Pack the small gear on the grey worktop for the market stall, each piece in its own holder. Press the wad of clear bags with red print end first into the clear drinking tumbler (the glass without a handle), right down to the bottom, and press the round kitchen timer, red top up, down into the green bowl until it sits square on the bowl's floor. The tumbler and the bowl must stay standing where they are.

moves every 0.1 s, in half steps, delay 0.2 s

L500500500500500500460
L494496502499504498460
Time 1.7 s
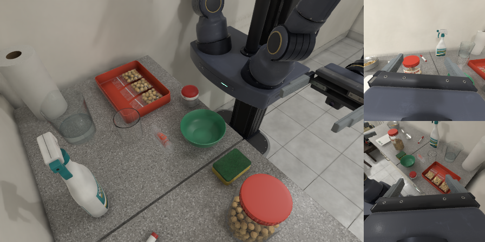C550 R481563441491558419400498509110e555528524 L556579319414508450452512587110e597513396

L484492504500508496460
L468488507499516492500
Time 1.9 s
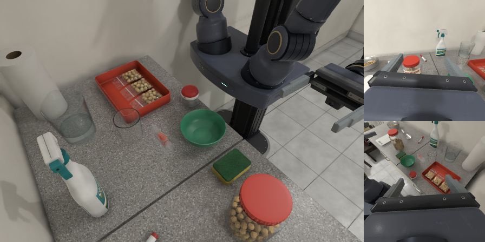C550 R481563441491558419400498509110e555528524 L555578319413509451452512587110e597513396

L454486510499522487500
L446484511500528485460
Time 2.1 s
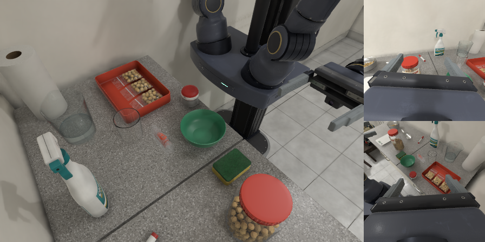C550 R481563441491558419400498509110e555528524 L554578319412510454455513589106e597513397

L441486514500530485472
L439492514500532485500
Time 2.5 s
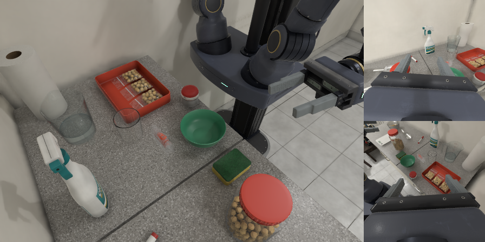C550 R481563441491558419400498509110e555528524 L540575322405521476479517596063e598513397

L439508514498532484500
L441514516498532484500
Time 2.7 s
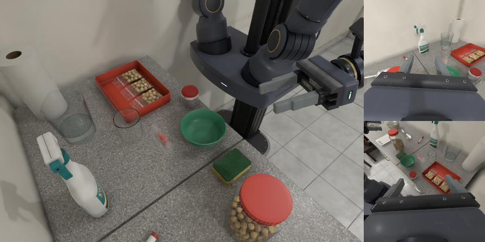C550 R481563441491558419400498509110e555528524 L535575323405526485490518598056e598514395

L443522515499532483500
L441530514499534483500
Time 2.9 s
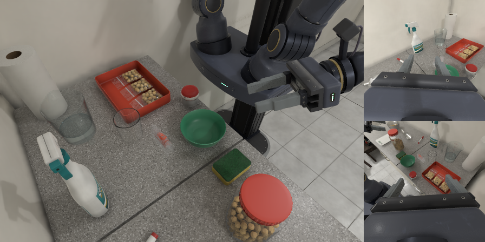C550 R481563441491558419400498509110e555528524 L527577325406533499506519598056e599515389

L443534513500532485500
L443540513500532485500
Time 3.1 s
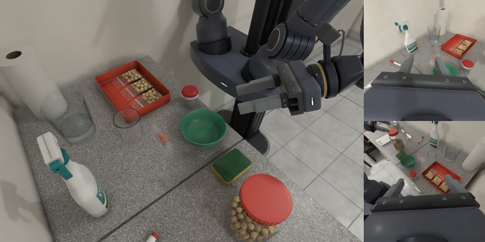C550 R481563441491558419400498509110e555528524 L523579326408538508516519597056e599516386

L445546514499532483500
L447552513499532483500
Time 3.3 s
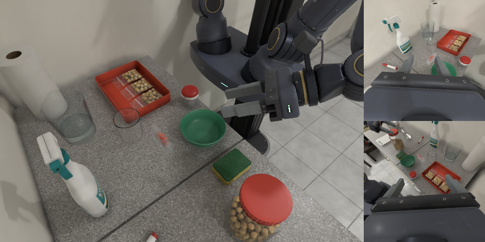C550 R481563441491558419400498509110e555528524 L515584327413544522532517593056e597519375

L445560514499534483500
L444568512499534483500
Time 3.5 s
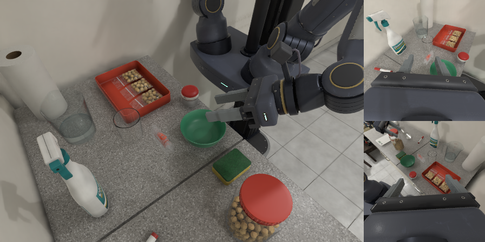C550 R481563441491558419400498509110e555528524 L509590328419550531543515589056e594522367

L444572512498532484500
L446578511498532484500
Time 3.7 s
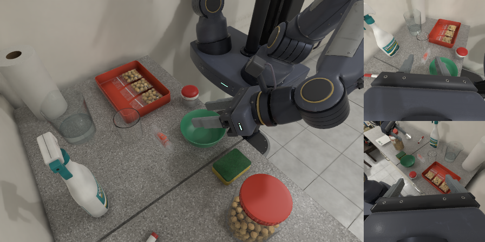C550 R481563441491558419400498509110e555528524 L503597330427554542556512582056e589527358

L449584512498532484500
L453586511500530485500
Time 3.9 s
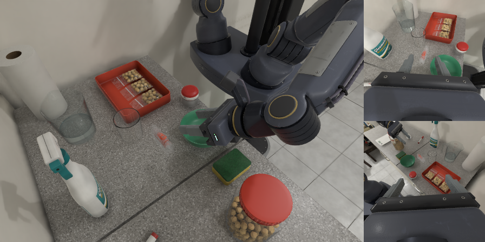C550 R481563441491558419400498509110e555528524 L497605331436559549565509575056e583532351

L456578509499526487500
L468562507498520490500
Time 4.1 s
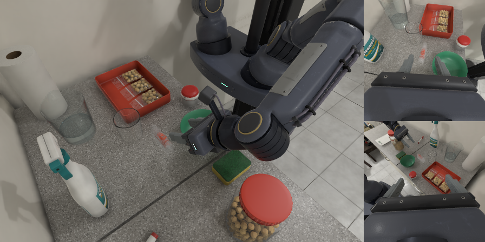C550 R481563441491558419400498509110e555528524 L493612331443562555572506569056e579536347

L477544507499514492500
R502498504 L489524505498508494500
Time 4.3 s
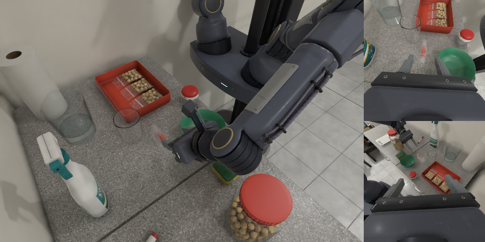C550 R481563440491558419400498509110e555528524 L488622332453564560580502561056e568545341

hold
L501500502500500500500
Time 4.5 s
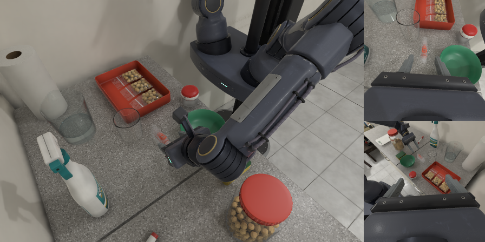C550 R481563440492558419400498509110e555528524 L487625333456566562582500558056e565547339

hold
L500498500500500500491
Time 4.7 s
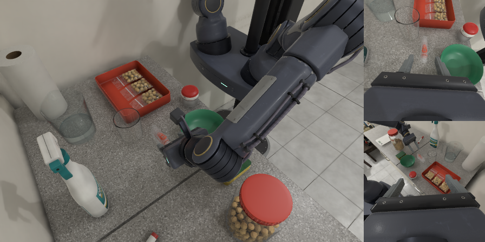C550 R481563441491558419400498509110e555528524 L487625333457566562582500558056e565547339

L499502503497498499500
L499512507494498496500
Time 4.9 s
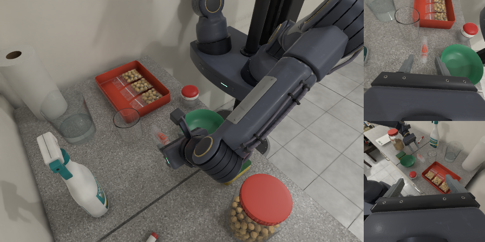C550 R481563441492558419400498509110e555528524 L486625333457566562582500558056e565548339

L496524510489498494500e494498502
L495536513485500491500
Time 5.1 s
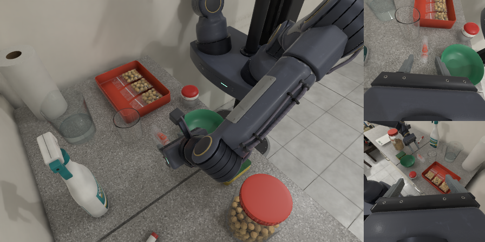C550 R481563441492558419400498509110e555528524 L486626333457567561581500558056e565547340

L493542516488500492500
L492542516493498494500
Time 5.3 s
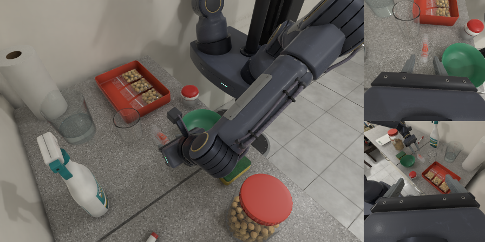C550 R481563441492558419400498509110e555528524 L486629334458570557581500559047e564547340

L492538512
L496530510
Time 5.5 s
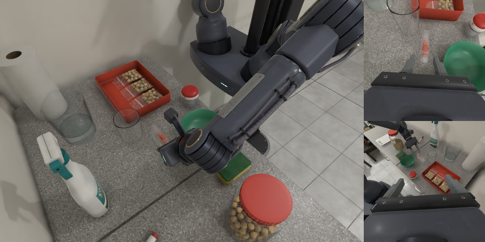C550 R481563441492558419400498509110e555528524 L484635336460574554581500559047e562548340

L499518507
hold
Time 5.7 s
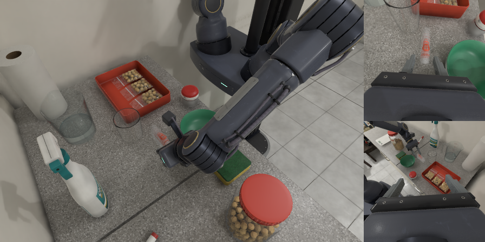C550 R480563441492558419400498509110e555528524 L484638336461574554581500559047e561548340

hold
L501498502
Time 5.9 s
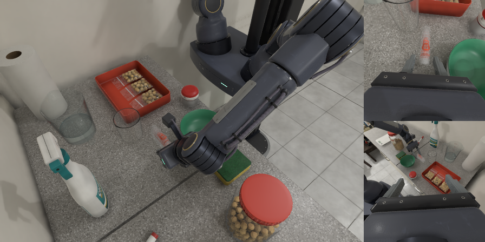C550 R481563441492558419400498509110e555528524 L484639337461574554581500559047e560550339

hold
hold
L502496504
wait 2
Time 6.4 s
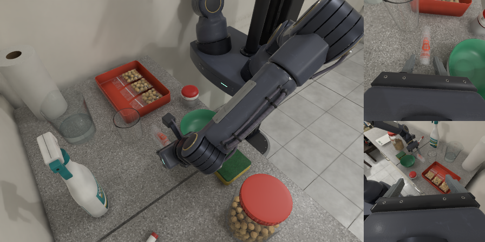C550 R481563441492558419400498509110e555528524 L484640337461574554581500559047e560550339

hold
L501498502500500500461
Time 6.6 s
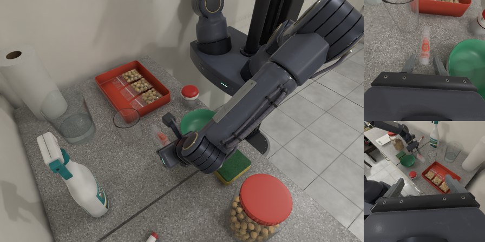C550 R481563441492558419400498509110e555528524 L484639337461574554581500559047e560549339

hold
hold
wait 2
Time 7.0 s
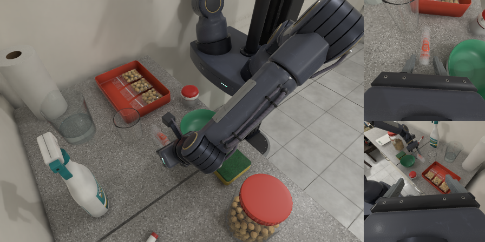C550 R481563441492558419400498509110e555528524 L483639337461574554581500559032e560549339

hold
hold
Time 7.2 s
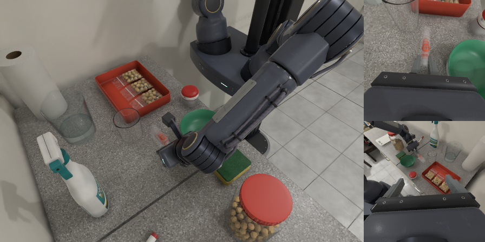C550 R481563441492558419400498509110e555528524 L483639337461574554581500559007e560549339

hold
L503494501498502501500
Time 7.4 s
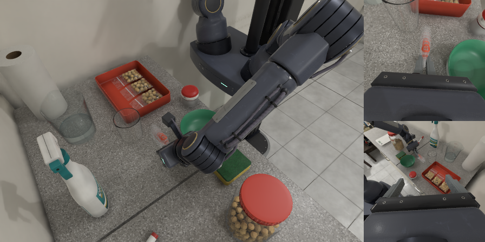C550 R481563441492558419400498509110e555528524 L483639337461574554581500559007e560549339

L500478500495504504500
L500456500493504509500
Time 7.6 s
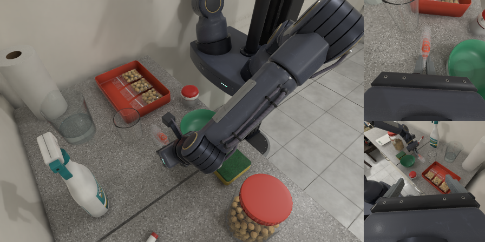C550 R481563441492558419400498509110e555528524 L484639337461574554581500559007e560549339

L498430501489508515500
L498410501482510520500
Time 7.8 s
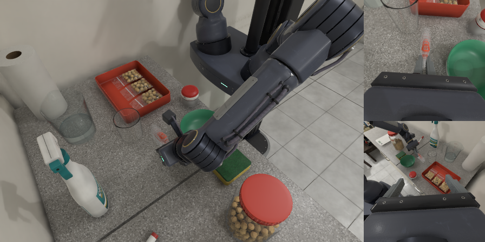C550 R480563441492558419400498509110e555528524 L483635337459574553582504557007e562547341

L494392502478514524500
L491388504473516529500
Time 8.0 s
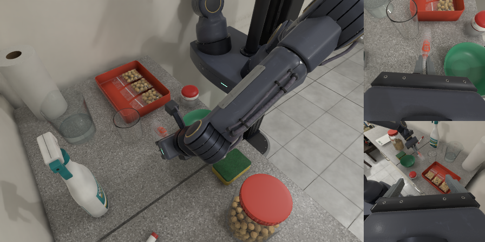C550 R481563441492558419400498509110e555528524 L483626337456575550583513554007e566542344

L483392507464520532500
L475406513457522533500
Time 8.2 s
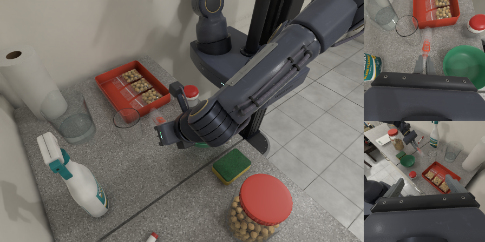C550 R481563441492558419400498509110e555528524 L482617337452575547584523549007e568539346

L467430516452524531500
L462458518449526530500
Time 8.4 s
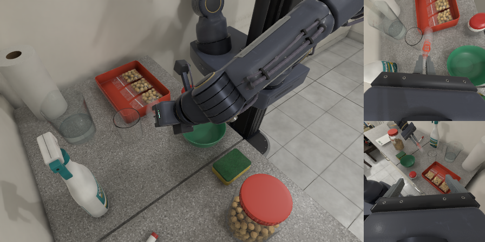C550 R481563441492558419400498509110e555528524 L480606338447575539584539538007e572533351

L458482519448524526500
L455494523446524520500
